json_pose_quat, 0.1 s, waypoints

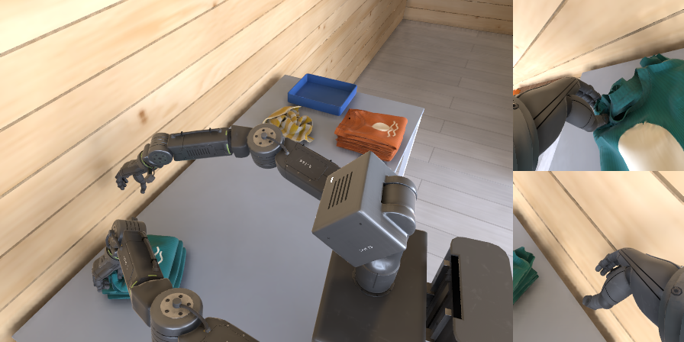R 762 -237 187, 17 5 -98, 97 14 17, 49, tips 13 9 104, 18 70 105, 4 70 105, -11 70 102, -23 72 92. L 691 6 100, -4 -2 -100, -86 -50 5, 18, tips 13 -27 103, 19 -58 105, 3 -58 106, -12 -57 103, -23 -73 92. Base. Camera 107 375 981, 27 -68 -68, -94 -33 -5
{"right": {"position": [0.762, -0.237, 0.187], "rotation": [0.046, 0.650, 0.755, 0.076], "gripper": 0.049, "thumb": [0.013, 0.009, 0.104], "index": [0.018, 0.070, 0.105], "middle": [0.004, 0.070, 0.105], "ring": [-0.011, 0.070, 0.102], "little": [-0.023, 0.072, 0.092]}, "left": {"position": [0.691, 0.006, 0.100], "rotation": [0.021, 0.867, -0.498, -0.013], "gripper": 0.018, "thumb": [0.013, -0.027, 0.103], "index": [0.019, -0.058, 0.105], "middle": [0.003, -0.058, 0.106], "ring": [-0.012, -0.057, 0.103], "little": [-0.023, -0.073, 0.092]}, "base": [0.000, 0.000, 0.000]}

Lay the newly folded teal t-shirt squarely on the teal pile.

{"right": {"gripper": 0.050, "index": [0.018, 0.071, 0.105], "middle": [0.003, 0.071, 0.105], "little": [-0.023, 0.071, 0.092]}, "left": {"position": [0.697, 0.009, 0.099], "rotation": [0.005, 0.867, -0.498, -0.005], "gripper": 0.052, "thumb": [0.012, -0.007, 0.104], "index": [0.018, -0.071, 0.105], "middle": [0.003, -0.071, 0.105], "ring": [-0.011, -0.070, 0.103], "little": [-0.023, -0.074, 0.092]}}
